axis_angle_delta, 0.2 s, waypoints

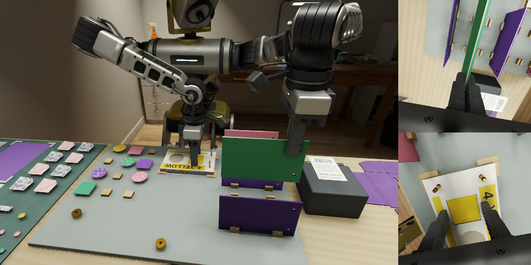R 336 66 36, 0 0 -100, 100 4 0, 51. L 512 290 204, 0 0 -100, -100 -4 0, 3. Base. Camera 896 184 445, -85 -16 -49, -17 98 -2

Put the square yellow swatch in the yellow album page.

right position: 0.0 0.0 0.0; rotation: -0.44 -0.38 0.82 0.1; gripper: 5.8
left position: 0.0 0.0 0.0; gripper: 0.0
base: 0.0 0.0 0.0
